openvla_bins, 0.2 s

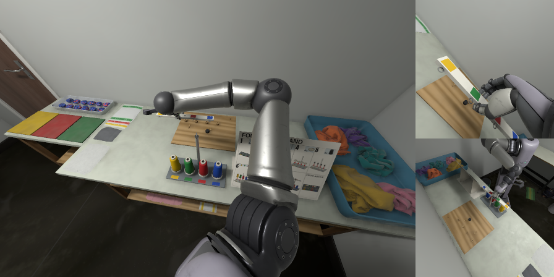R -123 -105 625, 2 49 87, 13 -86 49, 17, tips 13 25 104, 20 54 105, 5 55 105, -9 36 47. Base. Head -45 49. Camera 714, 0 -66 -75

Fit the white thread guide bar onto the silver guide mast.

128 128 128 128 128 128 8 128 128 128 128 128 128 128 128 128 128 128 128 89 133 128 128 128
